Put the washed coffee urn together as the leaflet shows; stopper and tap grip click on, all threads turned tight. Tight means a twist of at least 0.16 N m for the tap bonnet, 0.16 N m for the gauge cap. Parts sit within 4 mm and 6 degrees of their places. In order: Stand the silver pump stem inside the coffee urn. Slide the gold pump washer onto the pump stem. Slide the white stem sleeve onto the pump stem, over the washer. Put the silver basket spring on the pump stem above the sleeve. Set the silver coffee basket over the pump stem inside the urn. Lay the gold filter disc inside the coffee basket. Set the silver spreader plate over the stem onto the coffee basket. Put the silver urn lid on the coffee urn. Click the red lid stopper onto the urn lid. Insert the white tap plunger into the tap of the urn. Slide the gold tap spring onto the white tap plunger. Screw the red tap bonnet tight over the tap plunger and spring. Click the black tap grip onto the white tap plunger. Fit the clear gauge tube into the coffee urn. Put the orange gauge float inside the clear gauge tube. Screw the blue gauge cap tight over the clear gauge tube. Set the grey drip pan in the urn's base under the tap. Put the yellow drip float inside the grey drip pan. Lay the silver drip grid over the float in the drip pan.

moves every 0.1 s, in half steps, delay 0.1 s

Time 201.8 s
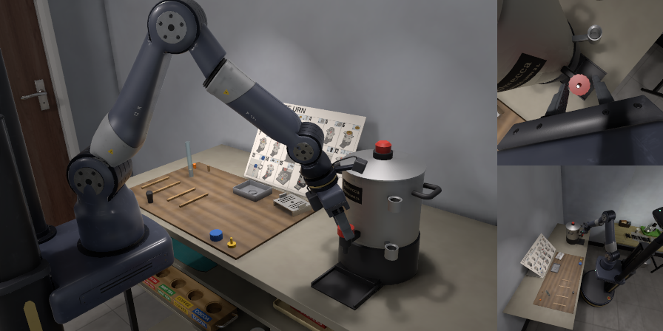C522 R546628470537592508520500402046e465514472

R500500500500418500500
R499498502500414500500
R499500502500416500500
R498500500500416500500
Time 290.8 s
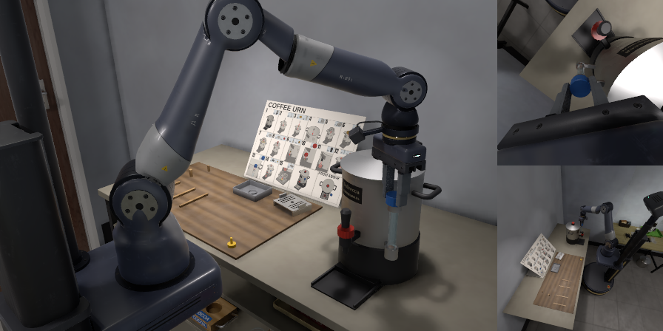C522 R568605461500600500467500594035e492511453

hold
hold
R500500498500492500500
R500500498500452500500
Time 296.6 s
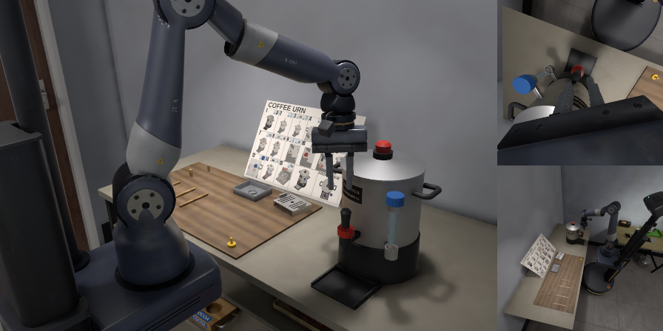C522 R541602472502599488401503512027e470501456

R465518523497464503500
R465518525497462503500
R467518527496462501500
R470518528496462501500
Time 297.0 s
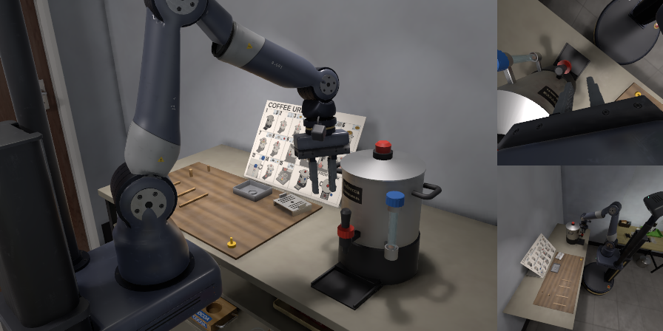C522 R533606477505599485401502483027e467500458

R472516528496462501500
R474516529496462499500
R476516529498462499500
R480516528499464496500
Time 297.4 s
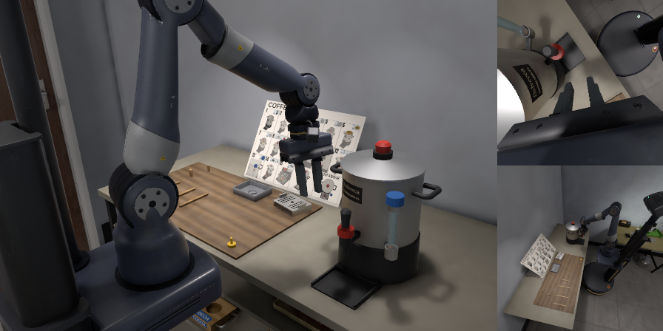C522 R527610484510598484412501452027e464500460

R482514529499464496500
R483514531499462496500
R485514532499462494500
R485514532501464494500
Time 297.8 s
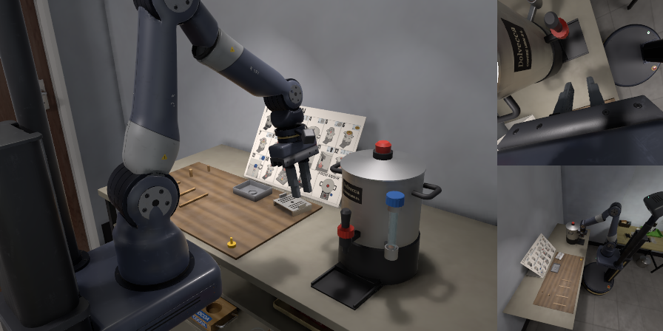C522 R523614491518597486429503429027e462500462

R486514534501462496500
R486514534499462496500
R489514538499462496500
R489516540499462496500
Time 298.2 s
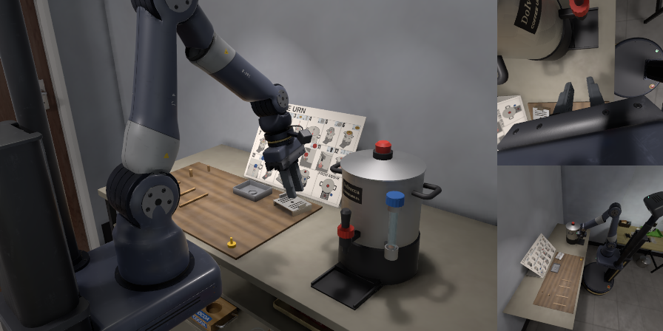C522 R520617499525597492452505412027e462500465

R487516540499462496500
R487514538499466494500
R494508524499478496500
R498504507
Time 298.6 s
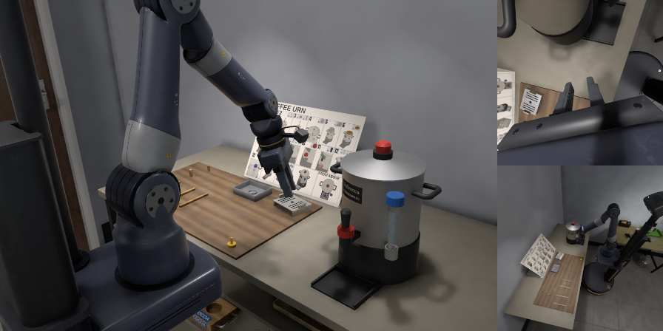C522 R517620508530595497477505403027e462501468

hold
hold
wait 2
R501500498
R503500497
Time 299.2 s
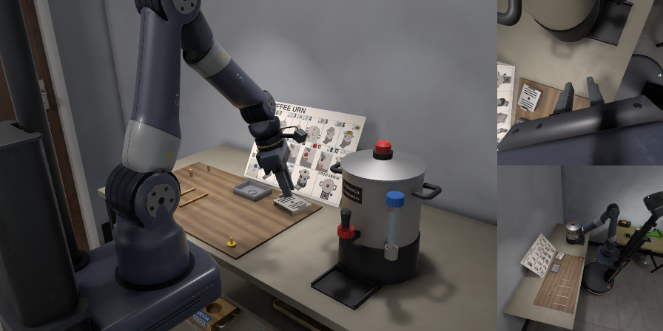C522 R517621508530596498478505403027e462501468

hold
hold
hold
R494506518501484498500
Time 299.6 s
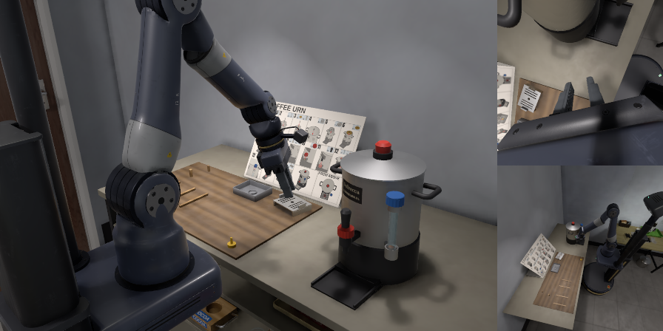C522 R518621508530596498478505403027e462501468

R488512536501468496500
R486516543499462496500
R486516543499462496500
R486516543499462494500
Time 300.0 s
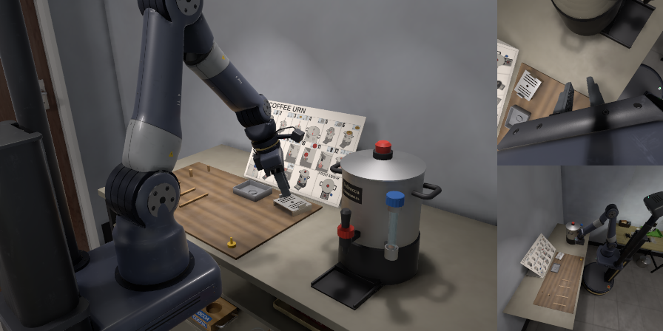C522 R515624516532595506504505400027e463502472

R486516545499462494500
R486516543499462496500
R488516542499462496500
R486516543499462494500
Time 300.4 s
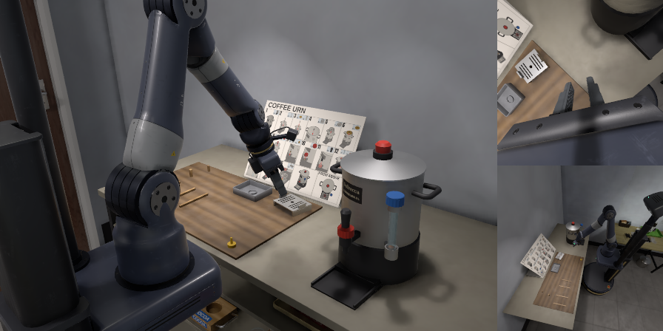C522 R512628526533593514532502405027e464504477

R486516543501462494500
R485516541501462496500
R485516541501462498500
R484516543504462499500
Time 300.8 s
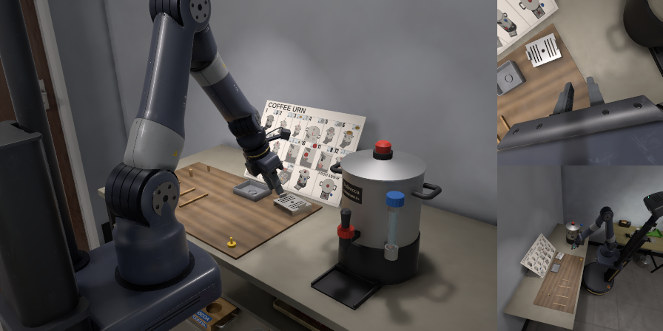C522 R509631535531592523558501419027e466507483

R484514543504462499500
R484514543506462499500
R484516543506464499500
R484516543506462499500
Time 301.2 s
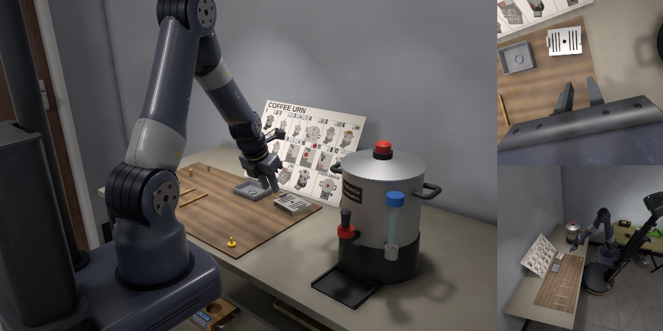C522 R506634544525591533576502435027e467509486

R482516544506462501500
R483516541506462501500
R483514541504462499500
R481514542504460499500
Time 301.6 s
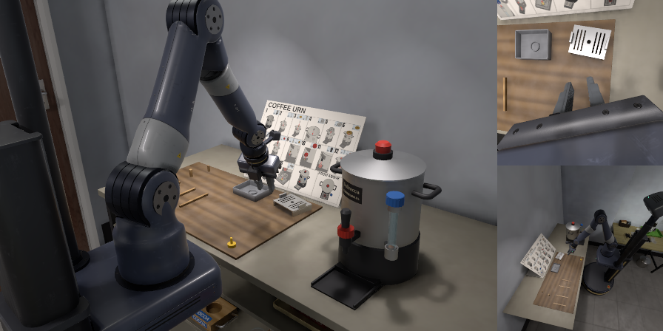C522 R502638554514590542591504459027e470513491

R480514542506460501500
R481514540506462501500
R481516540506460501500
R481514540506462501500
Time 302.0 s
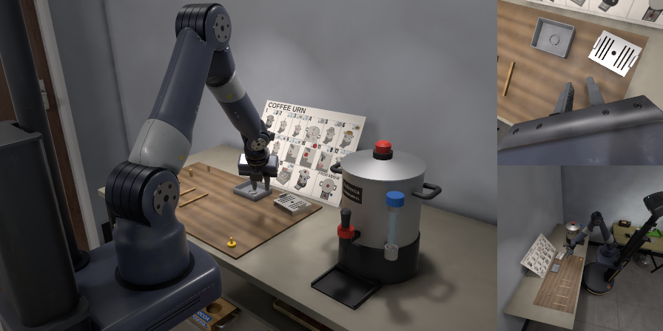C522 R498642563501588547599505487027e474518497

R481514542506462499500
R481514542506462499500
R482516537506462501500
R482516537506462501500
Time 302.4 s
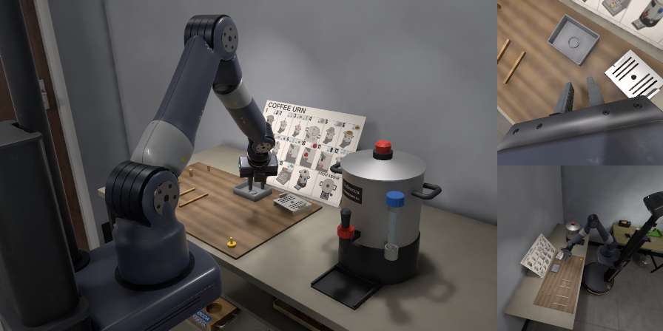C522 R494645573488586550599505517027e477524503

R480514538506462501500
R480514538504462501500
R480514538506462499500
R482514535506464499500
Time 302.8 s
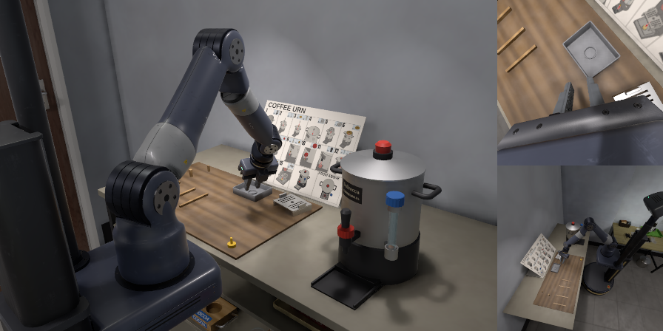C522 R489650582472584547588503548027e480533510

R482514535506464501500
R484514535506464501500
R485512532504468499500
R490506519502480500500
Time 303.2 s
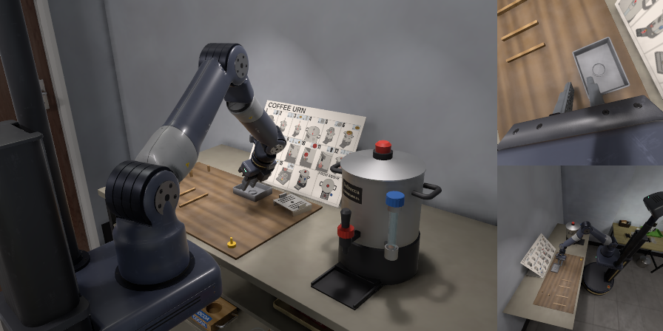C522 R486653590460582540572501569027e481542516

hold
R499498496
hold
R500502498
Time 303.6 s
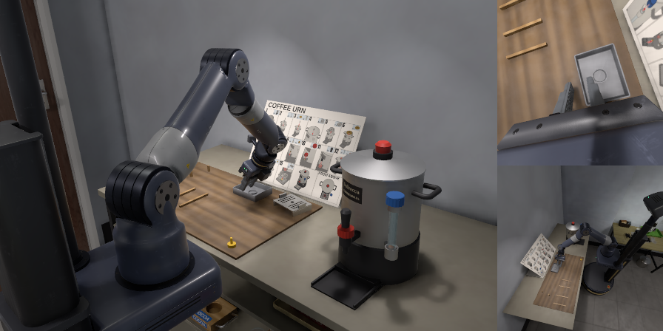C522 R485653591459582539570500572027e481543517

R498514500502500501500
R496528501
R498528499
R500520498
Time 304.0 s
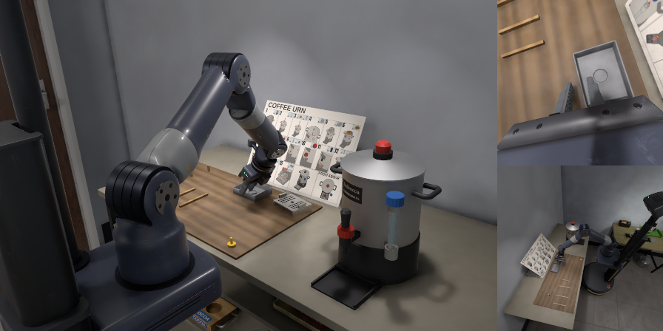C522 R485658592458582540570500572027e482546518

R501510498
hold
R500498498
R500498498502500500492
hold
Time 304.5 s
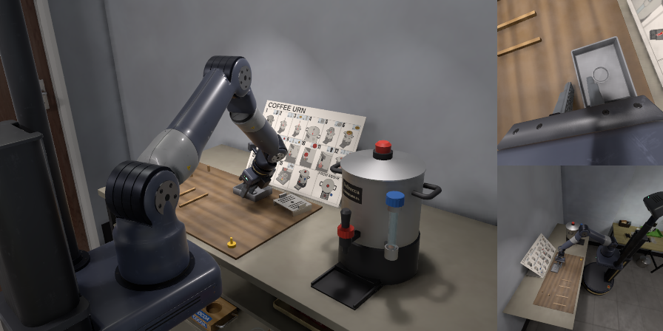C522 R485660592459582540570500572027e482548519

hold
R500498498500502500492
hold
R500498498500500500496
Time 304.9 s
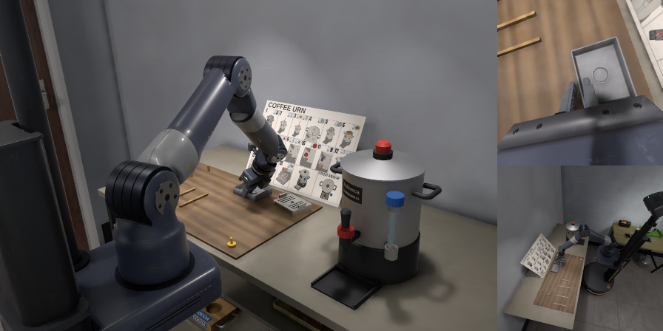C522 R485660592459581541570500571011e482548519

hold
R499498496500500500497
hold
hold
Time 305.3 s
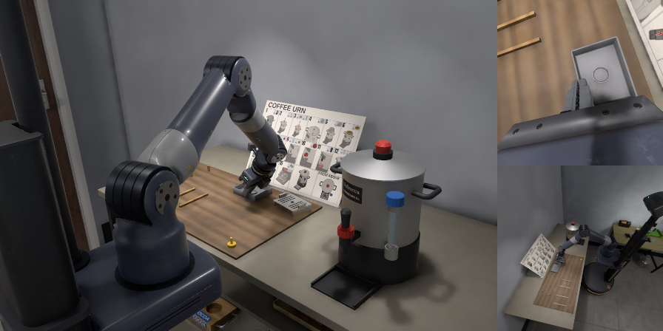C522 R485660592459582541570500571002e482548519

R500498498
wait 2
R501466494
R502436485
R506424457500498498500
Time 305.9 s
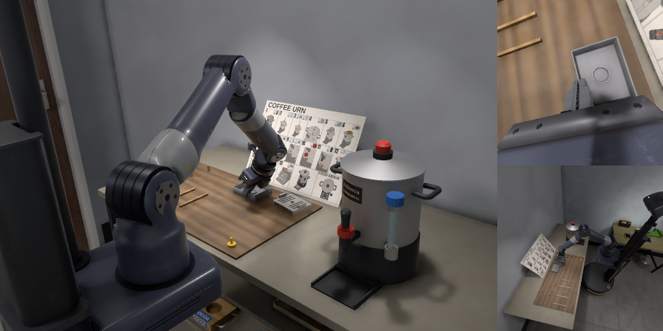C522 R485658591459582541570500571002e482546518

R511434429498498499500
R516456407
R517478393
R516492389
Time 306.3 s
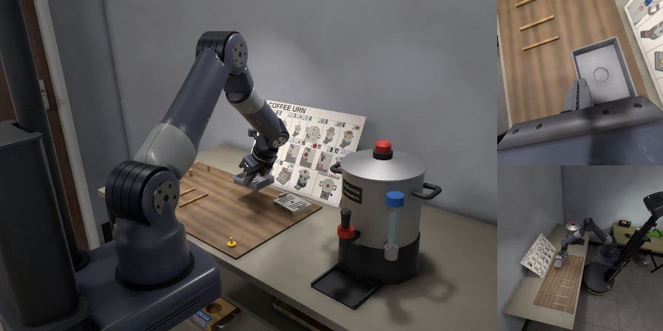C522 R487644578460582540570500572002e481532508

R516498391
R518502388
R518502390
R518502390
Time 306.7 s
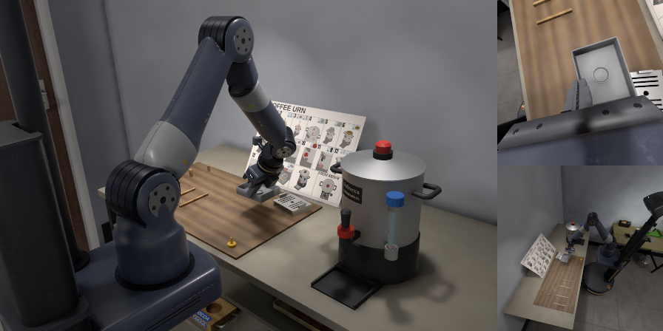C522 R491644554460582540570500572002e485524496

R516502391
R516500389
R518500390
R518502388498500499500
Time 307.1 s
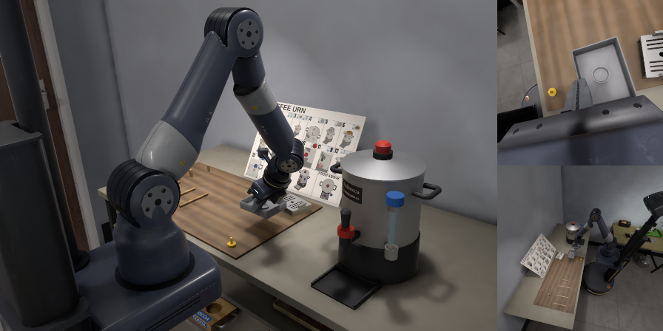C522 R495644530460582540570500571002e490519485

R518504390
R519502392
R518502390
R519502392
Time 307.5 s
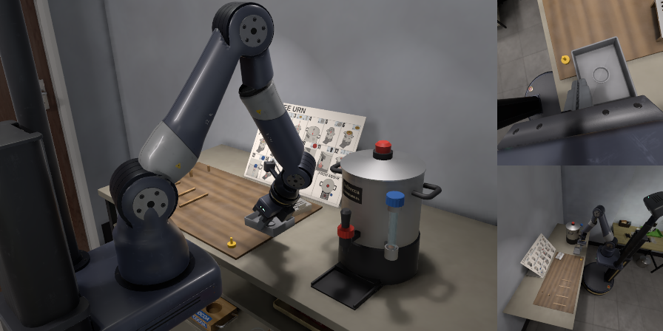C522 R499645504460583540570499571002e496517467

R523504391
R529506394
R537510400
R550516401500500502500
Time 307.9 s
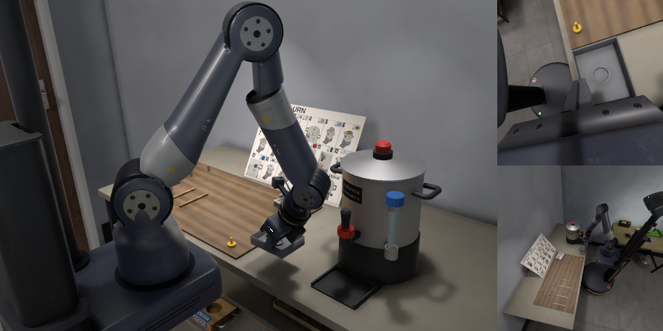C522 R504646481460583540570499571002e501518452

R559520407
R568520417500500502500
R578520423
R588516433500502500500
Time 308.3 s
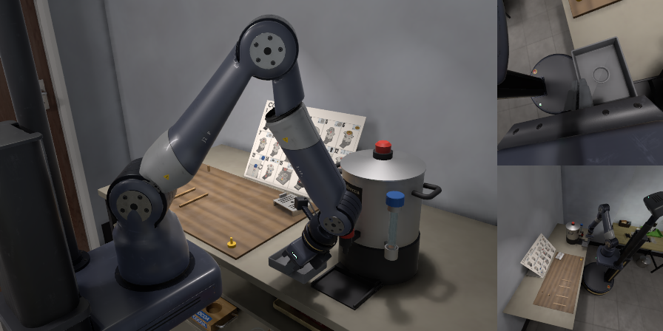C522 R518650461459582541570500571002e509525440

R593510444
R598504453500500500500
R602500462
R601496469
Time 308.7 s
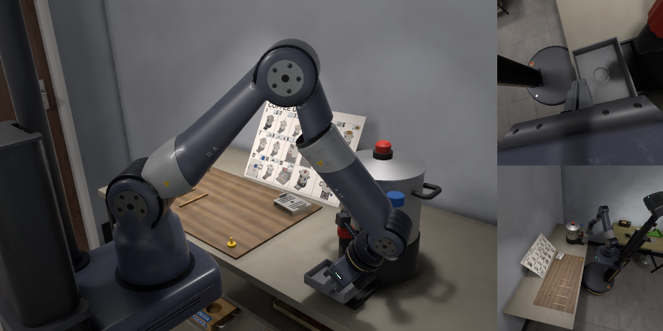C522 R536651450459582541571500571002e515533434

R588496480
R535500510500500498500
R477506541
R448508556
